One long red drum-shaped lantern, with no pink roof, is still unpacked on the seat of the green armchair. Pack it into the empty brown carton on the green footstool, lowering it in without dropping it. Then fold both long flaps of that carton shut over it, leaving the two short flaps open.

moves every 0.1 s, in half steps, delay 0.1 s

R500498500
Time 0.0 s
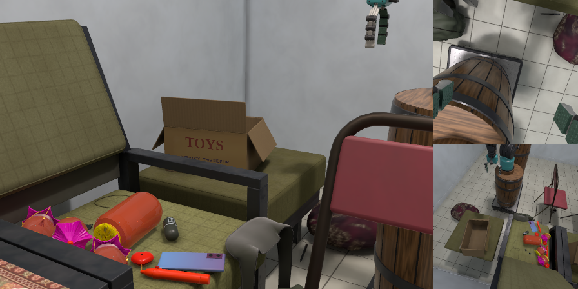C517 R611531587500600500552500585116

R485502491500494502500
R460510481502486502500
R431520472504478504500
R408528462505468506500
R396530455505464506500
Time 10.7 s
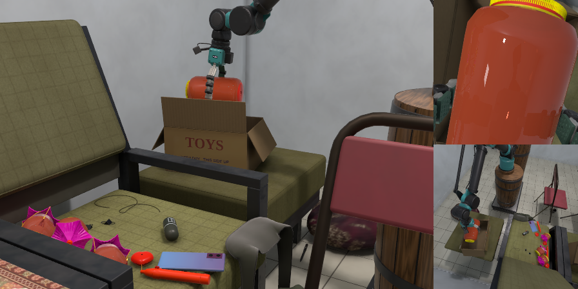C517 R498583664487599505532500595102

R500600500
R502606498
R502606498
R500606500
R500602500
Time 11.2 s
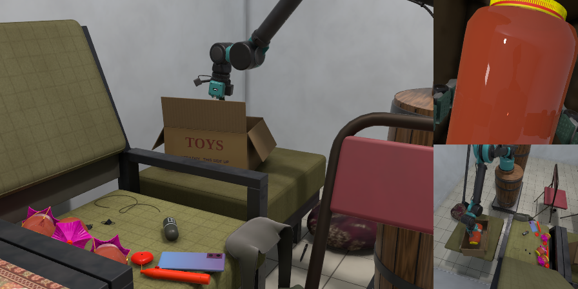C517 R498609664487599505532500595102

R502584498
R502562498
R502540500
R500524500
R500510498
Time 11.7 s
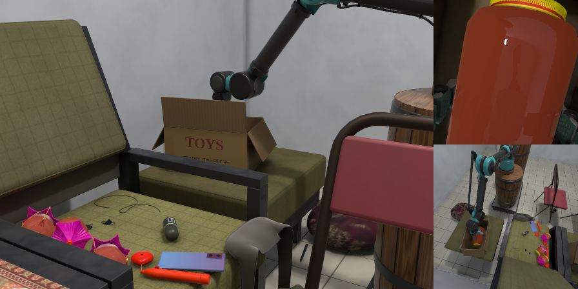C517 R498632664487599505532500595102

hold
hold
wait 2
R500496502
hold
R502496502
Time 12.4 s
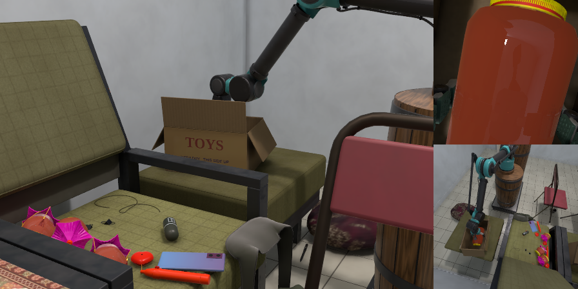C517 R497633665487599504532500595102

hold
hold
hold
R500496498500500500514
hold
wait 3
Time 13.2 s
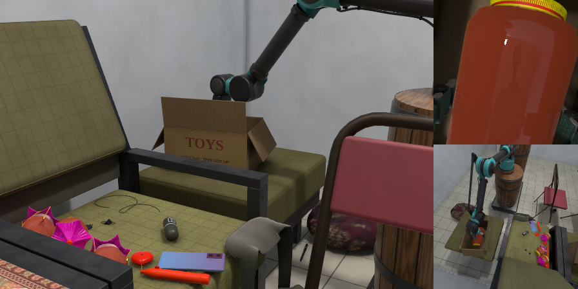C517 R498633665487599504532500595104

hold
R502480500
R502448500
R502420498
R502406498
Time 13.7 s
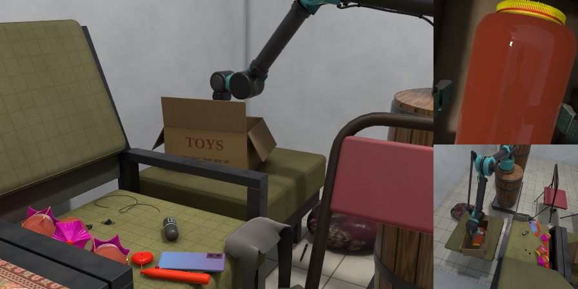C517 R498626665487599504532500595116

R502396498500500498500
R502388500497500494500
R502380498497500492500
R500376498497500490500
R497376492497500488500
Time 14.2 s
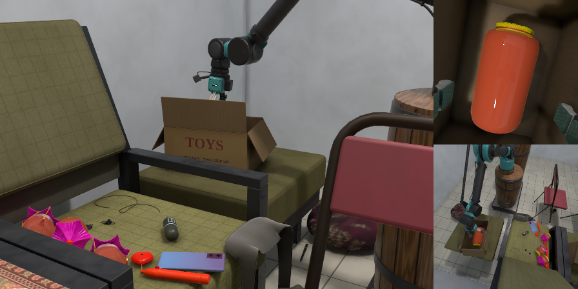C517 R498596664492600503532500595116

R494378482497500488500
R486404455497500492500
R473448418497500494500
R468482407
R473496422
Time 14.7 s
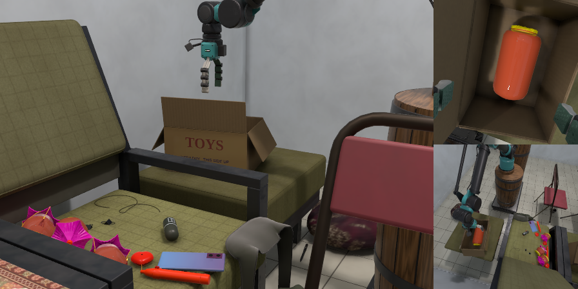C517 R494573654500600500532500595116

R484500451
R494500478
hold
hold
R502526504
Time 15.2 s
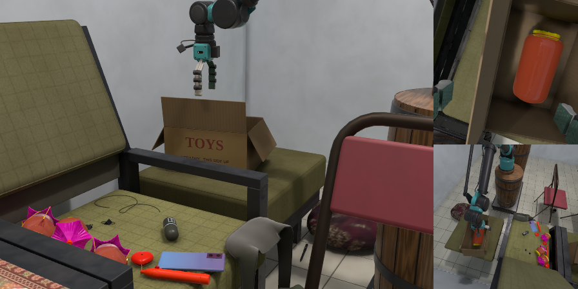C517 R491573643500600500532500595116

R507552513
R515546535
R521526556
R524518566
R524518568
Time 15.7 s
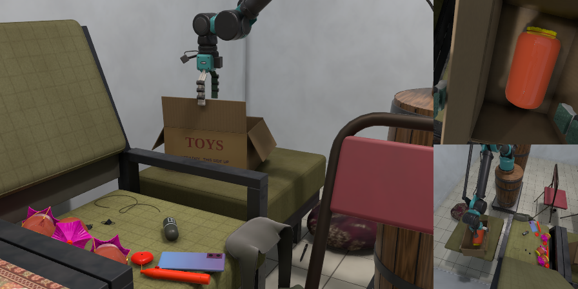C517 R494583652500600500532500595116

R524528562
R519542551
R513546535
R510546523
R505542512
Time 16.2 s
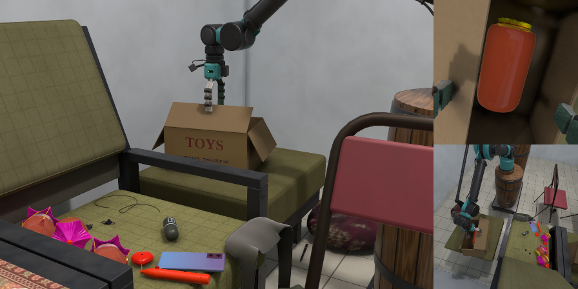C517 R499594667500600499532501595116

R503536506
R502528502
R502522500
R500510500
R500502500
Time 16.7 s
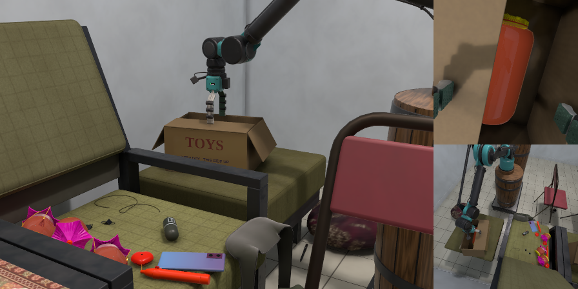C517 R499603668500600500532500595116

hold
hold
R502468500
R506436503504500502500
R536430517509494509500
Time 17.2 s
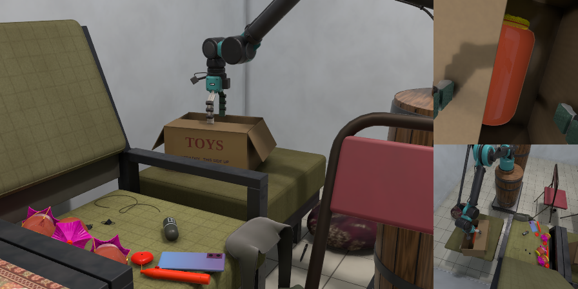C517 R500599668500600499532501595116

R569444534514488517500
R595468548518484524500
R607488555521480528500
R611496556521480528500
R613496556521480528500
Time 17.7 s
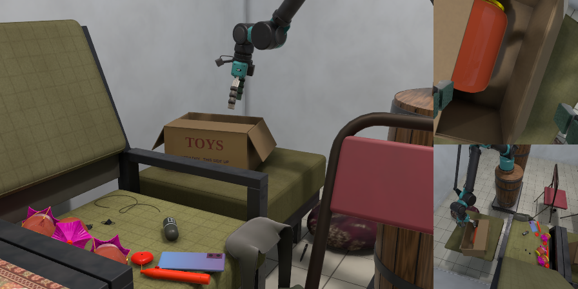C517 R522590680478597513519491598116

R613496554523480528500
R611500554523480528500
R599516551520480526500
R582536543518480524500
R544560524514486519500
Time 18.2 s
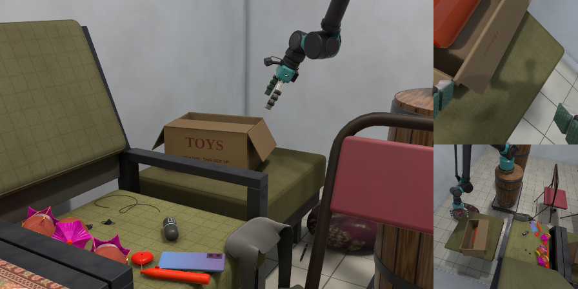C517 R551593695450583524504474597116

R509578507507492511500
R490574497505496506500
R490556495502498502500
R494530497500498500500
hold
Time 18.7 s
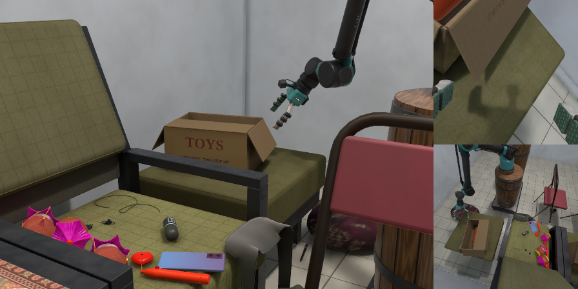C517 R553612697441577526501469595116

R500496498500500500500
hold
R498500498
R484518503500502500500
R469538509498504500500
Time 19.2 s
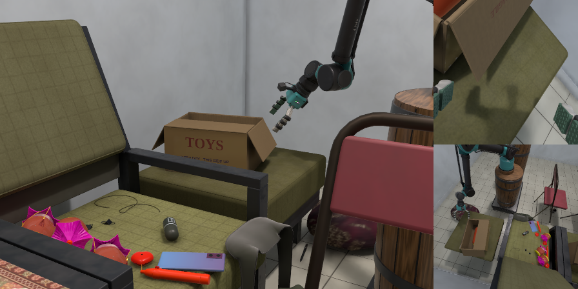C517 R552613697441577526501469595116

R461546512
R463546513498502500500
R469542513
R473532512
R486512521
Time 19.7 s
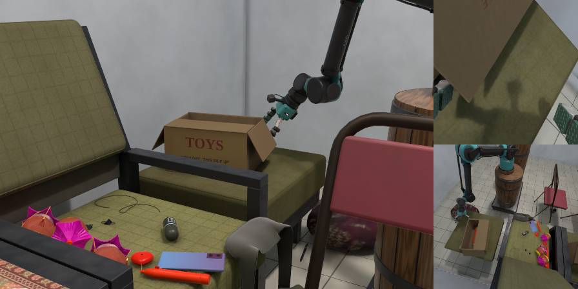C517 R543626701442577525503471596116

R501490532
R510470539502500504500
R512454541505500508500
R514438539
R511424531502500504500
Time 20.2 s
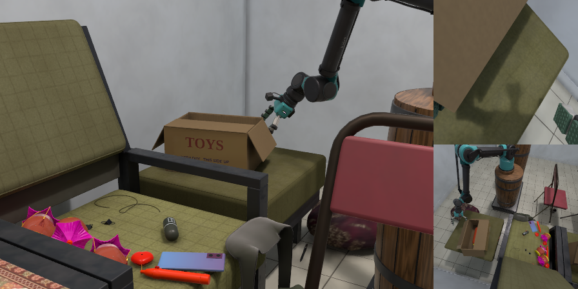C517 R543620711439575527503469595116

R505416516
R500412498
R494414478
R489420465
R484428453
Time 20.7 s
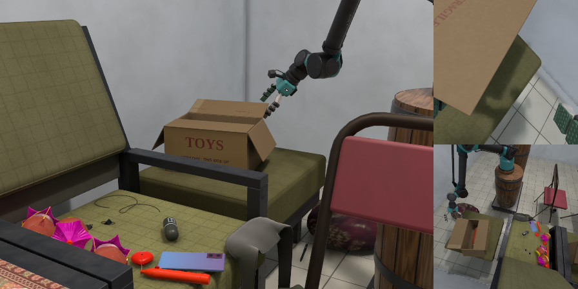C517 R544600712439574527504469595116

R479432444500502500500
R478436436496504496500
R476446432491506491500
R476474438482512482500
R477504446475516470500
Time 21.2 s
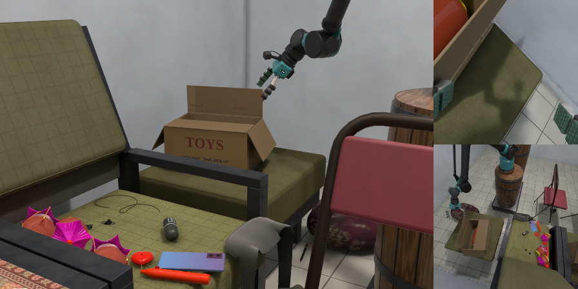C517 R538583697442577526505472596116

R480524454473520464500
R482536457473522464500
R484546461473522464500
R487550467477522464500
R492550477481518468500
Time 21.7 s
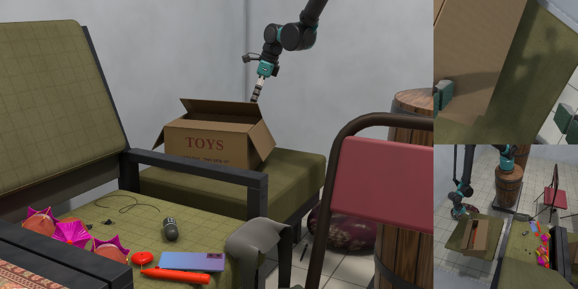C517 R533592683477597510521494598116

R495548484486514473500
R497540492490510481500
R499530494495506488500
R502514498497504494500
hold
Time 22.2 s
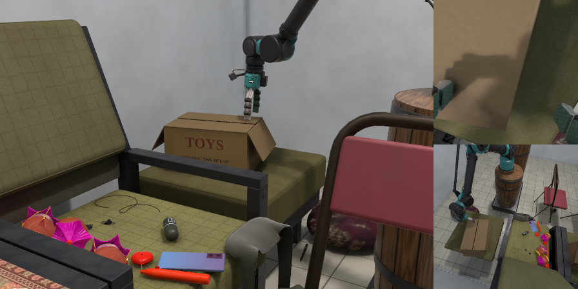C517 R532603680496600502530500595116

R500502500
hold
R500496500
R506468499
R512436497
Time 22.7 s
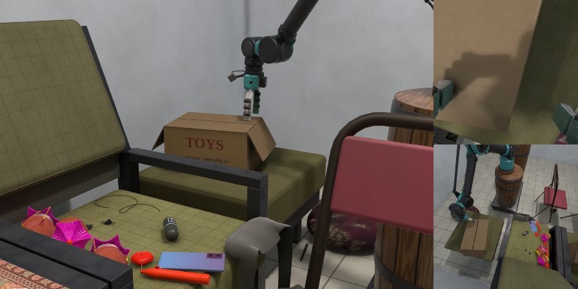C517 R532603680497600501531500595116

R518410494
R517400492
R515412493
R512434495
R508464497
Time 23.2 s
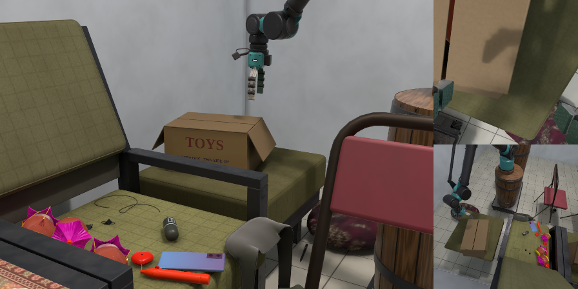C517 R536580679497600502531499595116

hold
R500496498
hold
hold
hold
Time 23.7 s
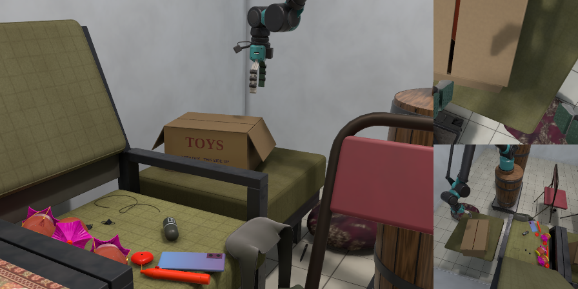C517 R536578679497600502531499595116

hold
hold
hold
hold
hold
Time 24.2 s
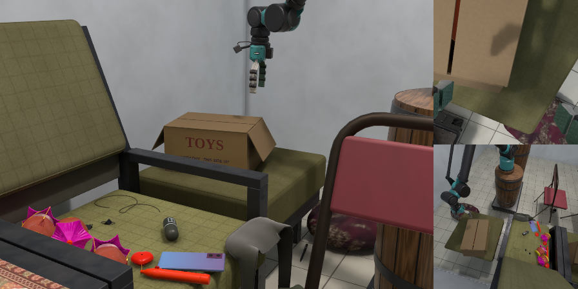C517 R536578679497600502531499595116

done
